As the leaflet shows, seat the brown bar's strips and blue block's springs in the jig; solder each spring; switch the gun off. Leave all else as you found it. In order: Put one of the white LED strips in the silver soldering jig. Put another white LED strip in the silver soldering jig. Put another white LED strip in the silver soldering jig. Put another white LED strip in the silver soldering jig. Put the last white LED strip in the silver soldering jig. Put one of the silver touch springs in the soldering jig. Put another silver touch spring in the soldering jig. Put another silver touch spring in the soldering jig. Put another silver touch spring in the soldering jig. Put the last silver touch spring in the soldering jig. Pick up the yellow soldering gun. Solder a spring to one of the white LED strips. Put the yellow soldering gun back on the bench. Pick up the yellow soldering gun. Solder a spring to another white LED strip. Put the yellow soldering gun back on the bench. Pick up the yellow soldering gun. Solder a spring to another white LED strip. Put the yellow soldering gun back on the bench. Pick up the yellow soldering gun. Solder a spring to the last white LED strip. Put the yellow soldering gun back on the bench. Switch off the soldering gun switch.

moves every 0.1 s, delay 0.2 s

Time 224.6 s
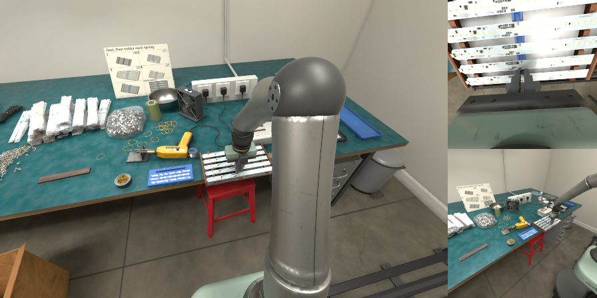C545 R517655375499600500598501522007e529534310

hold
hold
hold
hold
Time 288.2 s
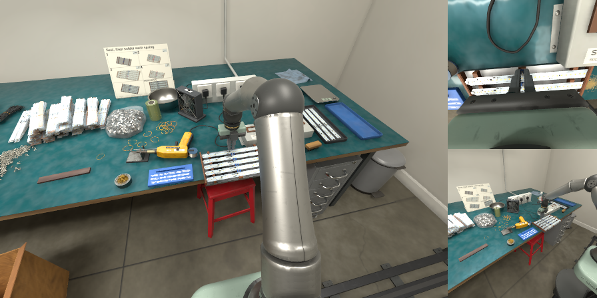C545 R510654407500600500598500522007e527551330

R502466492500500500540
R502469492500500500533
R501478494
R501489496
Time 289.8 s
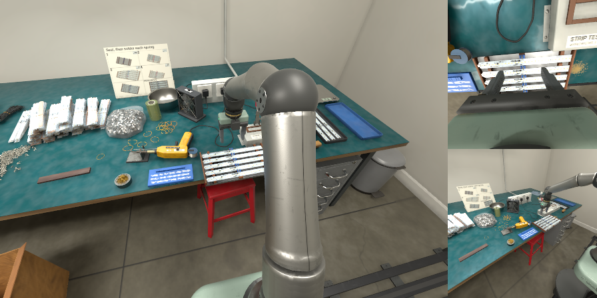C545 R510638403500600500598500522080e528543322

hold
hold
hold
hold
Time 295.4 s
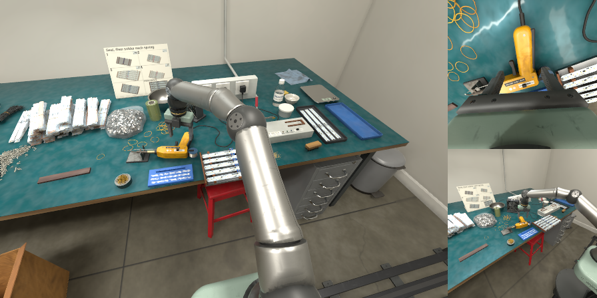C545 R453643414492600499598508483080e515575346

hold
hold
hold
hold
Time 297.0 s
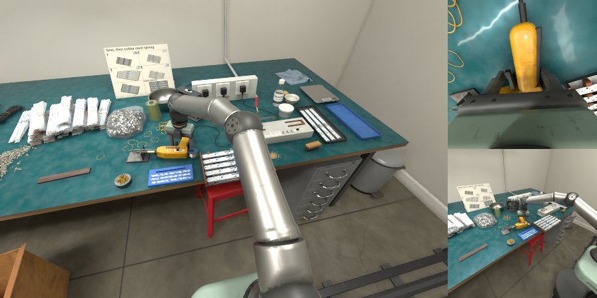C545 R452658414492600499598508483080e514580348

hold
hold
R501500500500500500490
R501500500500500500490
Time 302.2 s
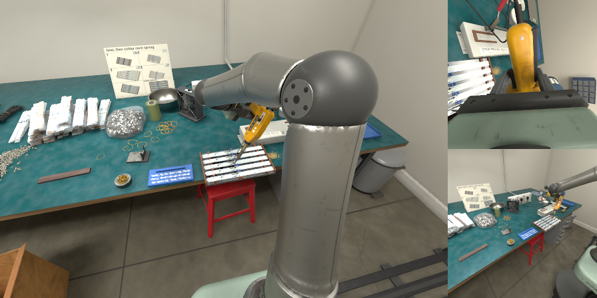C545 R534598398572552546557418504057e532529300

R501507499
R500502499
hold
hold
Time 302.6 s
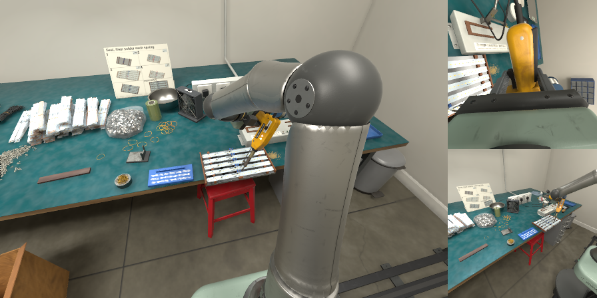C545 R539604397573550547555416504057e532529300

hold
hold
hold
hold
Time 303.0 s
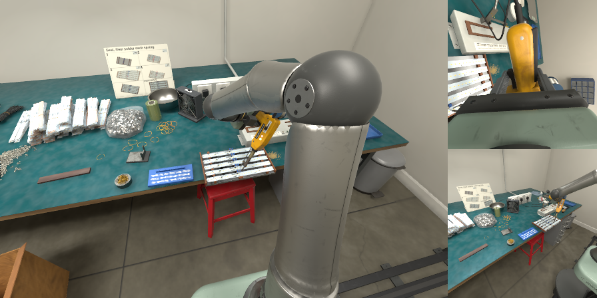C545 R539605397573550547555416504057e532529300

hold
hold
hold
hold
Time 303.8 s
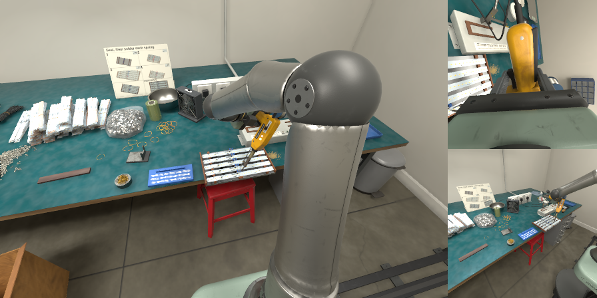C545 R539605397573550547555416504057e532529300

R500504499
hold
hold
hold
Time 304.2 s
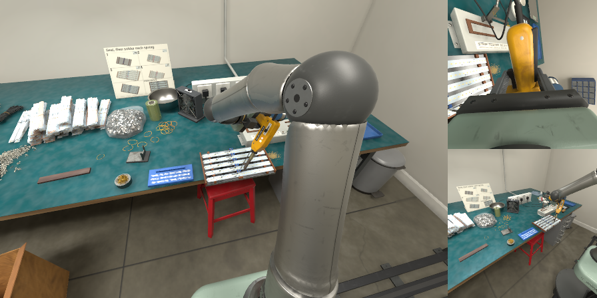C545 R539607397573550547555416504057e532530302

hold
R500500500
R500501500
R500501499
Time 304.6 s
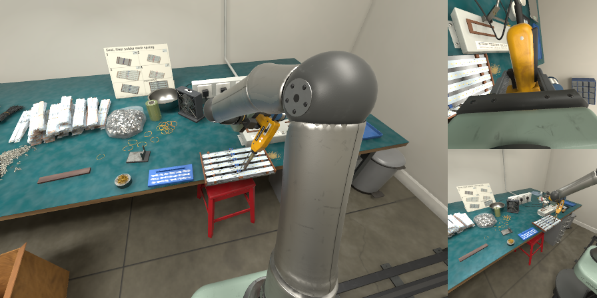C545 R539607397573550547555416504057e532530302

R500501499
hold
hold
hold
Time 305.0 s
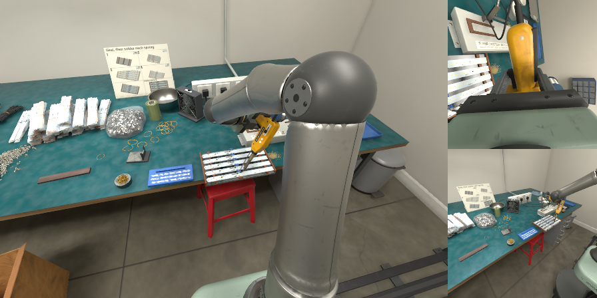C545 R539608397573550547555416504057e532530302

hold
hold
hold
hold
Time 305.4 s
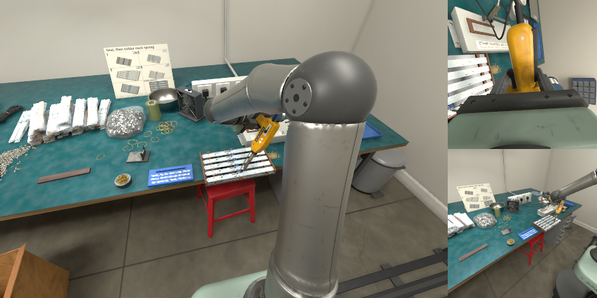C545 R539608397573550547555417504057e532530302

hold
hold
hold
hold
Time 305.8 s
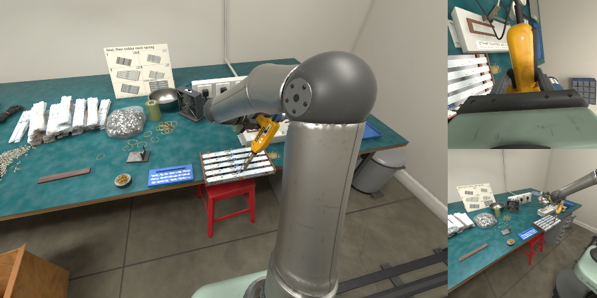C545 R539608397573550547555417504057e532530302

hold
hold
hold
hold
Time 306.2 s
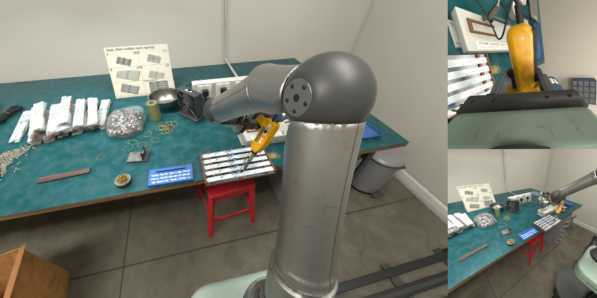C545 R539608397573550547555417504057e532530302

hold
hold
hold
hold
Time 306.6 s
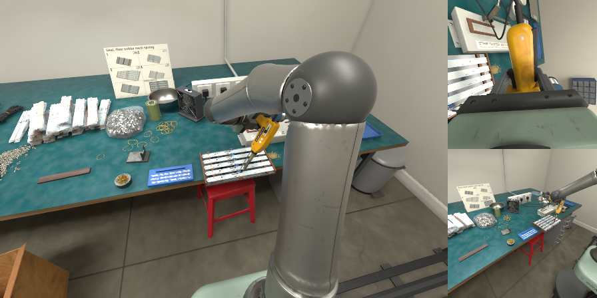C545 R539608397573550547555417504057e532530302

hold
hold
hold
hold
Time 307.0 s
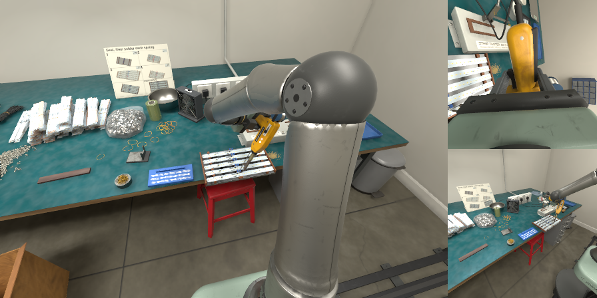C545 R539608397573550547555417504057e532530302

hold
R500498500
R500496500
R500493500
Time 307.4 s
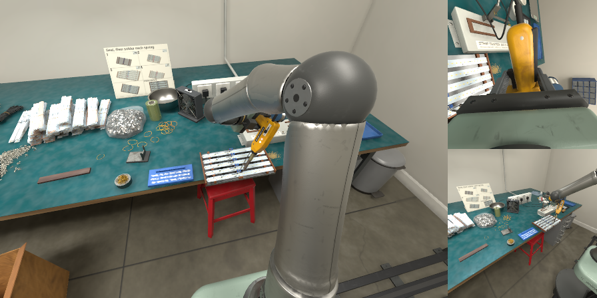C545 R539608397573550547555417504057e532530302

R500491500
R500493500
hold
hold
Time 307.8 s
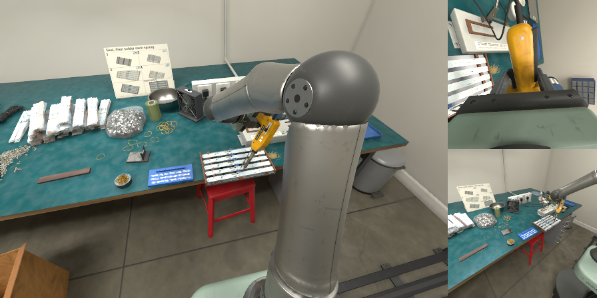C545 R539606397573550547555416504057e532529301

hold
hold
hold
hold
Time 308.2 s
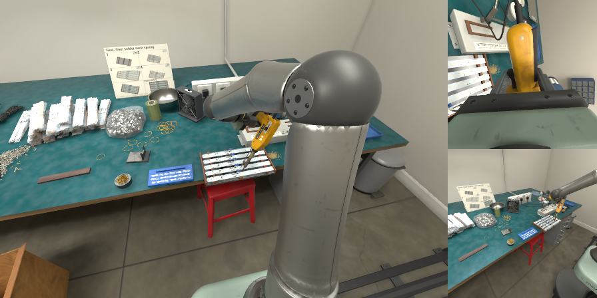C545 R539605397573550547555416504057e532529300

hold
R496492501
R490485502
R479480505499502504500
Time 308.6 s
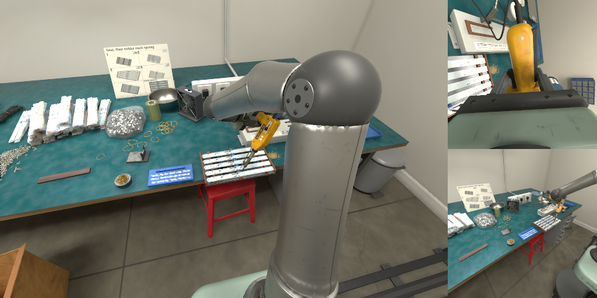C545 R539605397573550547555416504057e532529300

R469480510498503508500
R460493515496505514500e499511522
R454508518494506519500
R452518518493507521500
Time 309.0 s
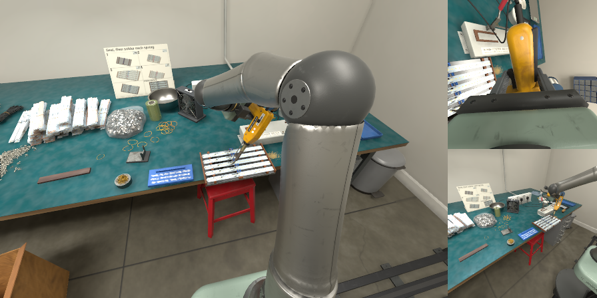C545 R530597399571555544560420504057e530530301

R449522516493508522500
R448527514493508522500
R447532512493508521500
R447535509493508520500e491531533
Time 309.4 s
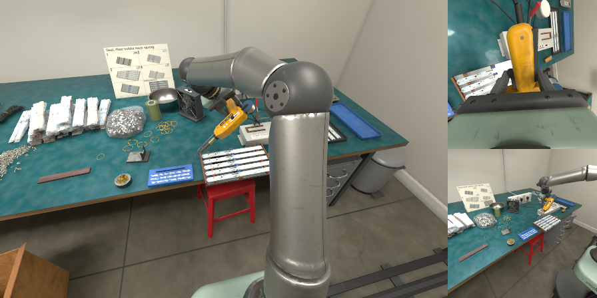C545 R508604407553579530582443503057e528539317

R448538507494507519500
R450540505494507518500
R450540504494507518500
R451540504494507518500
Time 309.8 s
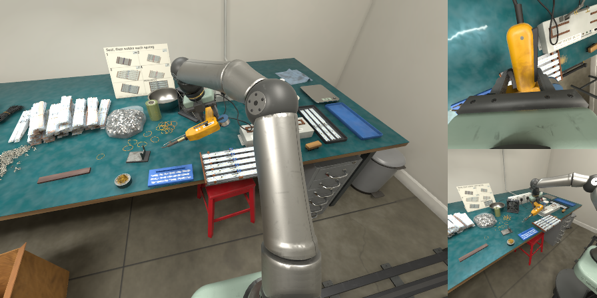C545 R485619411529595515596471497057e523552332

R452540503494506517500
R456540502495505515500e492533520
R464538502495505512500
R479534501497503507500
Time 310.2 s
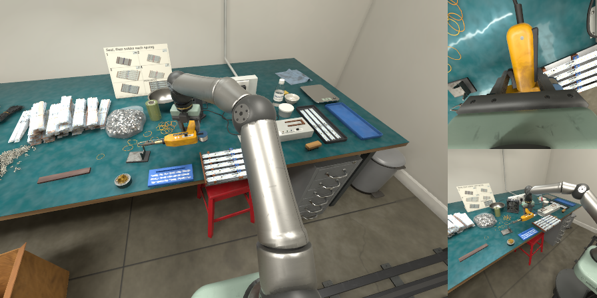C545 R463637413504600504599497488057e518566341

R492529500499501503500
R499520500
R500513501
R500509500
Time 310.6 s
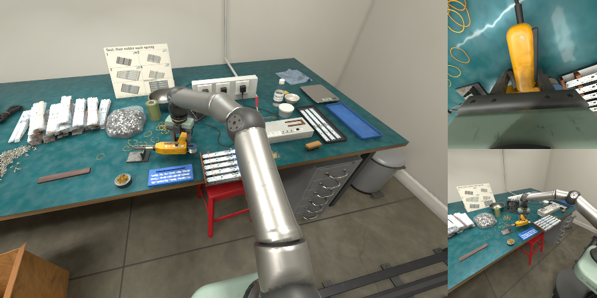C545 R453651413493600499598507483057e515577347

R500507499
R500504499
hold
R501500500500500500500
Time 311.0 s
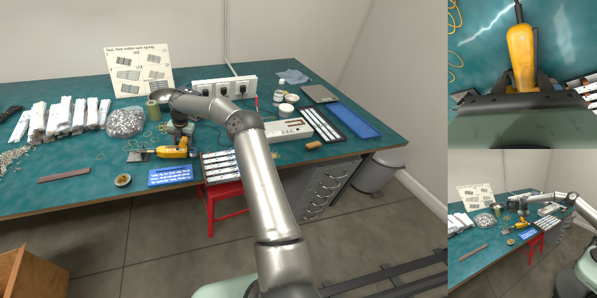C545 R453658414492600499598508483057e515579348

hold
hold
R499499500
R498500500500500500510
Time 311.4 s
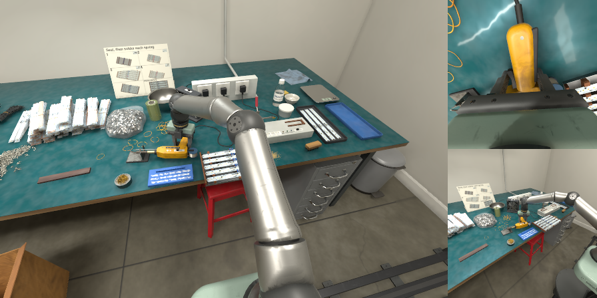C545 R453658414491600499598508483057e516579348

R498500501500500500506
R498500501500500500503
hold
hold
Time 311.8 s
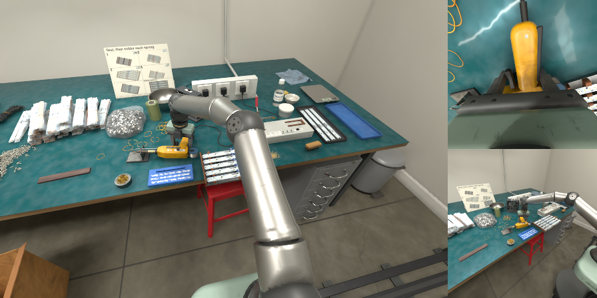C545 R452658414491600499598508483065e515579348

hold
hold
R501500500
R502500500500500500492
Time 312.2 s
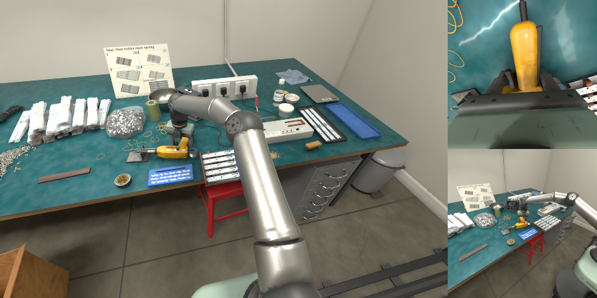C545 R452658414491600499598508483071e515580348

R502500499
R502500499
R502500500
hold
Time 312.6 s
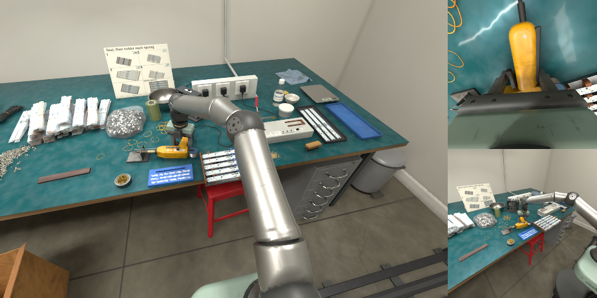C545 R452658414491600499598508483064e515579348

R501500500500500500490
R501500500500500500490
R500500500500500500490
R500500500500500500490
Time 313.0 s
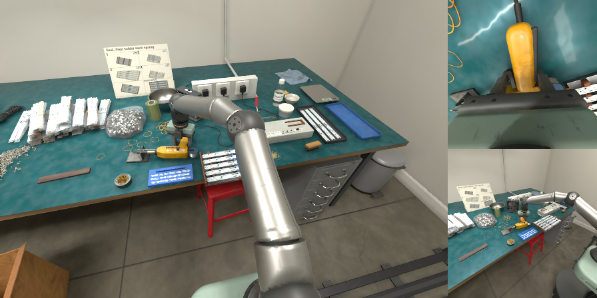C545 R453658414491600499598508483058e516579348

R500500500500500500490
hold
hold
hold
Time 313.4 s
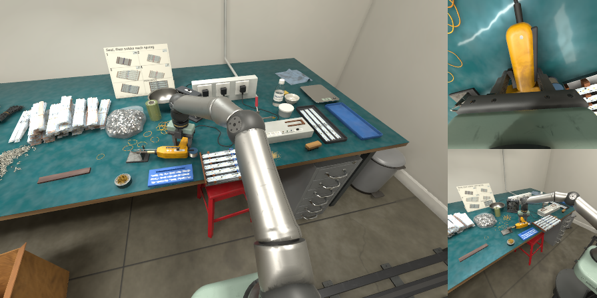C545 R453658414491600499598508483057e516579348

hold
hold
hold
R500499500
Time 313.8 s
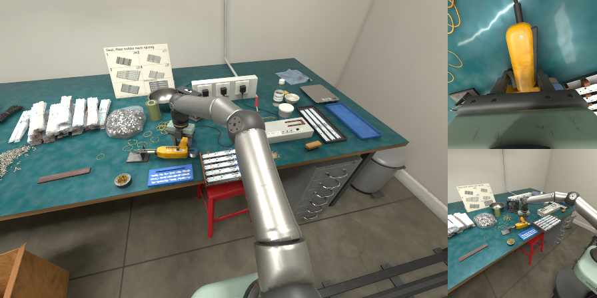C545 R453658414491600499598508483057e516579348

R500493500
R500485500
R501475500500500499500
R506467500501499498500
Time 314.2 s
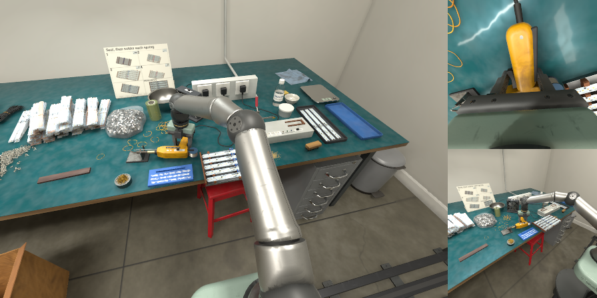C545 R453657414491600499598508483057e516578347

R520460500503497493500e507479490
R536457500505495488500
R545457501506494485500
R548457501507494483500
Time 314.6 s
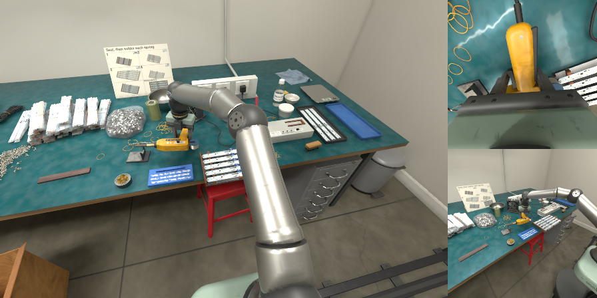C545 R457643414497600501599503485057e517572344

R550457501507493482500
R551457500506493482500
R552458499506493481500e511474478
R553460497507493480500e512473476
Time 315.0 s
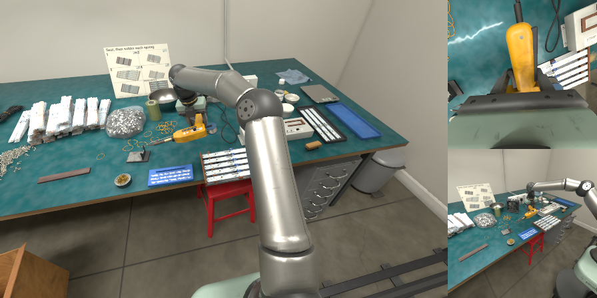C545 R478625414521597513598480495057e521557336

R554463495507493479500e511472473
R554466493507492478500e510473470
R551473491507491477500e509474468
R550478488508492477500e507476467
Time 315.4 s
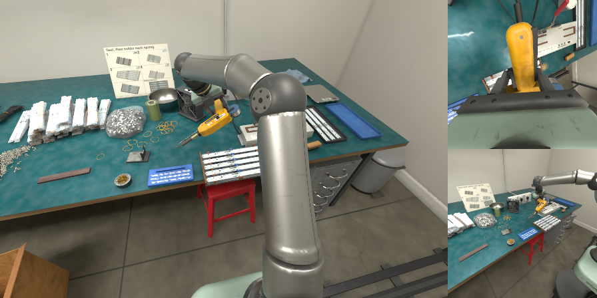C545 R501607413546585526588452502057e526545324

R549485487508493478500e507480468
R547493487506494480500
R538508490503496486500
R527520493502498493500
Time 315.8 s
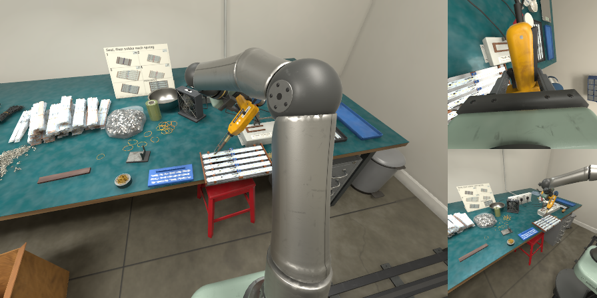C545 R524597408567561542566425504057e530534310

R515521497
R506515499
R501507499
hold
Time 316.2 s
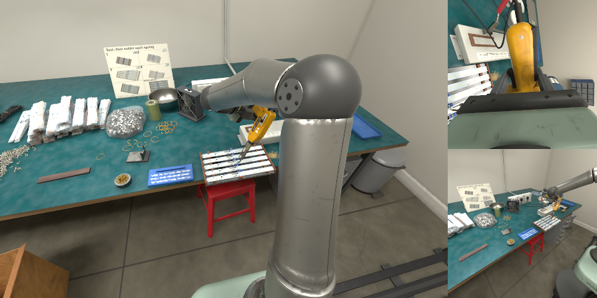C545 R536604405573550547555416503057e532532306

hold
hold
hold
hold
